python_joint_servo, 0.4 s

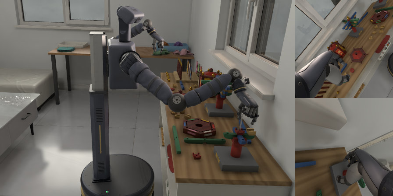R joints 51 42 -18 75 10 -102 46, 597 -539 167, -13 -8 -99, 52 -86 0, 35, tips 15 12 124, 15 81 125, 7 44 74, -10 40 66, -21 39 59. L joints 101 104 -66 121 115 -84 -11, 339 399 331, -1 0 -100, -83 56 0, 21, tips 15 -22 124, 15 -72 125, 7 -44 74, -10 -40 66, -22 -39 59. Torso joints 618. Base. Camera -74 -1596 694, 16 92 -35, 99 -16 3
right.servo_j([0.892, 0.740, -0.312, 1.315, 0.171, -1.789, 0.799])
right.gripper.move(0.035)
right.move_thumb(0.015, 0.012, 0.124)
right.move_index(0.015, 0.081, 0.125)
right.move_middle(0.007, 0.044, 0.074)
right.move_ring(-0.010, 0.040, 0.066)
right.move_little(-0.021, 0.039, 0.059)
left.servo_j([1.761, 1.811, -1.157, 2.116, 2.003, -1.470, -0.184])
left.gripper.move(0.021)
left.move_thumb(0.015, -0.022, 0.124)
left.move_index(0.015, -0.072, 0.125)
left.move_middle(0.007, -0.044, 0.074)
left.move_ring(-0.010, -0.040, 0.066)
left.move_little(-0.022, -0.039, 0.059)
torso.move(0.618)
base.move(0.000, 0.000, 0.000)

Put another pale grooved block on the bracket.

right.servo_j([0.675, 0.764, -0.250, 1.638, 0.306, -1.763, 0.733])
right.move_little(-0.021, 0.039, 0.060)
left.servo_j([1.761, 1.812, -1.157, 2.117, 2.003, -1.469, -0.184])
left.gripper.move(0.020)
left.move_thumb(0.015, -0.021, 0.124)
left.move_middle(0.007, -0.043, 0.073)
left.move_little(-0.021, -0.039, 0.059)
